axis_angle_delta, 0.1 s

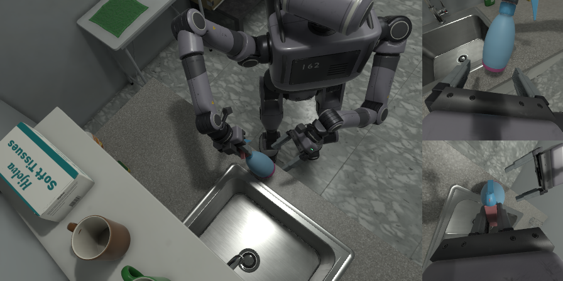R 416 -309 182, 16 45 -88, 0 89 45, 21. L 420 -184 106, 32 -79 -52, -94 -20 -26, 94. Camera 793 -302 1126, -42 -11 -90, 6 99 -15

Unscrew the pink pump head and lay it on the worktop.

right position: 0.0 0.0 0.0; rotation: 0.82 -0.57 -0.06 0.5; gripper: 0.0
left position: 0.4 -2.9 -1.7; rotation: -0.99 -0.11 0.00 0.7
